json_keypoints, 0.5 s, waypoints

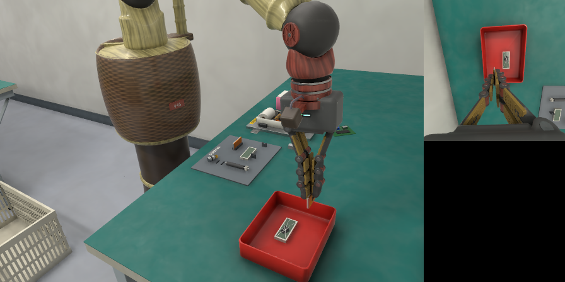R 872 -91 104, 10 -2 -100, -93 -35 -8, 3. Base. Camera 1178 -500 482, -74 48 -48, 58 81 -9
{"arm": {"points": [860.8, -89.1, 223.0, 882.9, -87.1, 104.5, 861.8, -95.2, 102.6]}, "base": [0.0, 0.0, 0.000]}

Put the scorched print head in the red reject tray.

{"arm": {"points": [866.3, -93.9, 205.3, 888.4, -92.8, 87.0, 869.8, -99.9, 85.1]}, "base": [0.1, 0.0, 0.000]}
